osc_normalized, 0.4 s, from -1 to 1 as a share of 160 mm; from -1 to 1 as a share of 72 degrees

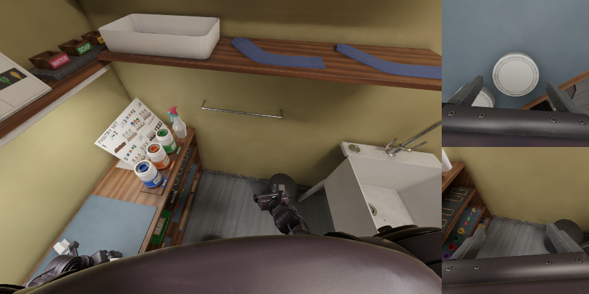R 362 -238 986, 78 0 -62, 0 -100 0, 104. L 160 480 848, 0 0 -100, 53 -85 0, 107. Base. Head -7 53. Camera 125 -9 1650, 60 -7 -80, -12 -99 0

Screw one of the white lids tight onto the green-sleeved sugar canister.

[0.000, -0.002, -0.001, 0.000, 0.000, 0.000, -0.89, 0.004, -0.002, -0.125, 0.000, 0.000, 0.000, -0.95, 0.000, 0.000, 0.000, 0.000, 0.000]
